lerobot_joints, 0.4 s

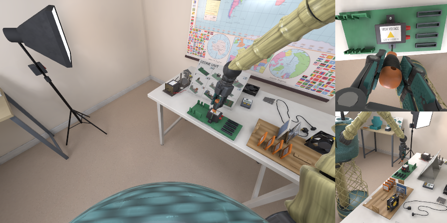R joints 143 22 1 108 -26 -36 75, 702 -347 200, 1 5 -100, -91 -42 -3, 31. Torso joints 801. Camera 130 -4 731, 70 -4 -72, -5 -100 0
{"j1.pos": 143.2, "j2.pos": 21.5, "j3.pos": 1.4, "j4.pos": 108.5, "j5.pos": -26.4, "j6.pos": -36.2, "j7.pos": 75.1, "grip.pos": 28, "t1.pos": 801.0}

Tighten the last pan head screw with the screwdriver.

{"j1.pos": 143.0, "j2.pos": 11.4, "j3.pos": -6.3, "j4.pos": 109.6, "j5.pos": -6.7, "j6.pos": -31.2, "j7.pos": 108.2, "grip.pos": 19, "t1.pos": 800.0}
